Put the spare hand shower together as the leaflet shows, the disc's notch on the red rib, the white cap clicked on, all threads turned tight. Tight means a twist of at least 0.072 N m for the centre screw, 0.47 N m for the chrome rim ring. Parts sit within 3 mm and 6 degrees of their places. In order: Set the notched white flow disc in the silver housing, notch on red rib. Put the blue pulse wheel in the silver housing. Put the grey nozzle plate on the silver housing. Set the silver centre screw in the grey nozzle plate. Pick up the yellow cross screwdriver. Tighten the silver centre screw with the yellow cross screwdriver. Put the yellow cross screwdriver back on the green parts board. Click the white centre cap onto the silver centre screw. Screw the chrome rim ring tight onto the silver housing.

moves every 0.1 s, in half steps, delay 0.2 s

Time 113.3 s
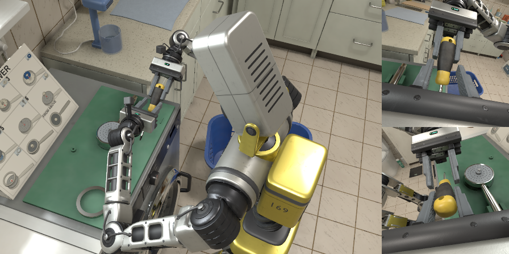C552 R474753475466548419408500538033e558752503 L472752469537526589593500462043e458757352

R467456494537478519500 L454496425498494501500
R463452491542472523500 L445504419497494499500
R461452488543468521500 L440508415496494501500
R461456485542468520500e433436501 L439510413497492502500
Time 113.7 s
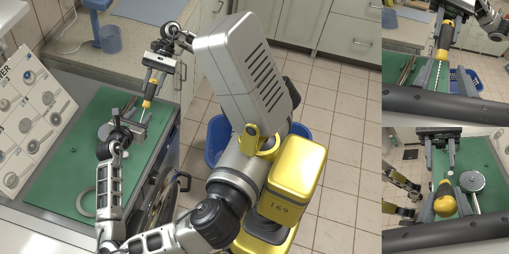C552 R468745474471562427404481522033e549747504 L464750454534527590594500465043e456755338

R460460484541466518500e442424503 L441512412497492502500
R460464484540464516500e445424496 L441510412496492501500
R459468482538462513500e447420490 L439510413496492501500
R461474481537460511500e451418485 L439510413496492501500
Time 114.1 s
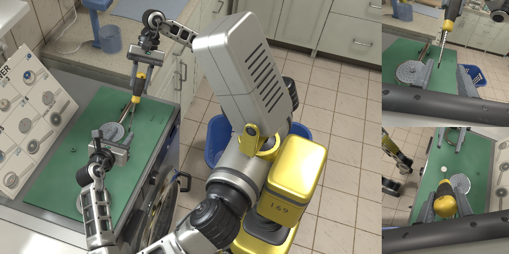C552 R459736471478580444407466488033e534733505 L450752435528530591596500471043e458753321

R459480479536458510500e450420476 L440510415496492501500
R459486479536458507500e445432465 L448510426497494502500
R458490477535456505500e448436455 L461508446497496502500
R457496476536454503500e446442445 L477504470
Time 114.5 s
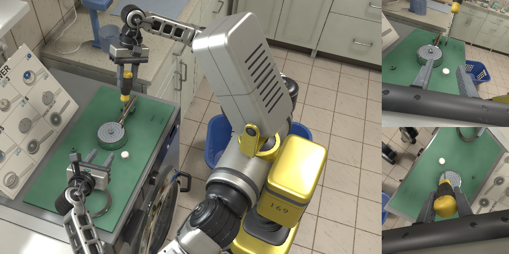C552 R450731467487592462419468451033e522715501 L437755416522533592597500477043e462748307

R456500477533454499500e446450435 L492502488
R457504476532454498500e450450430
R459510475531456496500e457460425 L500500500
R469516480525464498500
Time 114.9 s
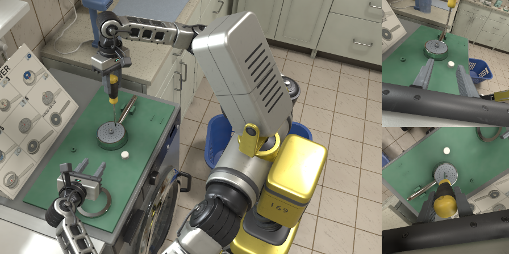C552 R441730462496599484442485420033e510702489 L433755410521534592597500478043e464746303

R482524488513478498500
R492522496506490498500
R499512498
hold
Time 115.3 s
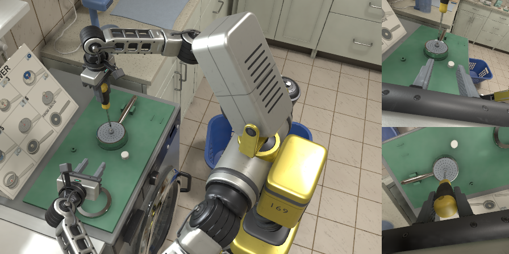C552 R435735458500600500462500408033e503697477 L433755410521534592597500478043e464746303

hold
hold
R499500498
R499504496498500501500
R499506496
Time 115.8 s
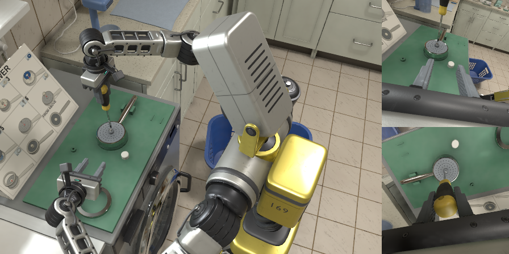C552 R435735458501600500462500407033e502698476 L433755410521534592597500478043e464746303

R501506497
R499508498
R500510500
hold
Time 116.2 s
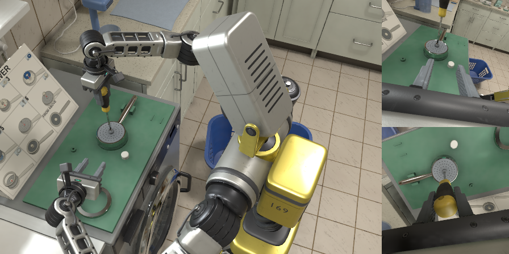C552 R435737457500600500463500407033e502699477 L433755410521534592597500478043e464746303

R500500500500500500500
hold
hold
hold
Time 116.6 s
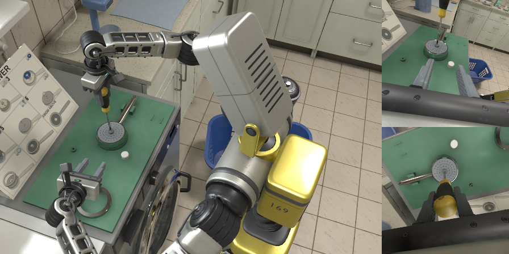C552 R435737457500600500462500407033e502699477 L433755410521534592597500478043e464746303

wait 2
R500500500500550500500
R500500500500598500500
R500500500500614500500
R503500501499616498500
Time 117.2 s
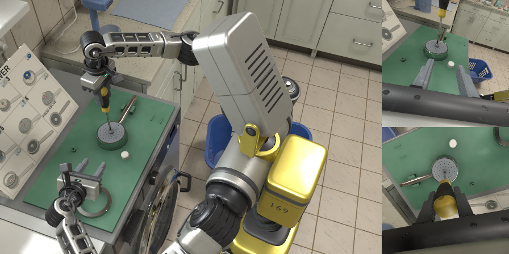C552 R435737457500600500449500414033e502699477 L433755410521534592597500478043e464746303

R503500501497616499500
R503500501499616498500
R502500499499616498500
R502500499499616498500
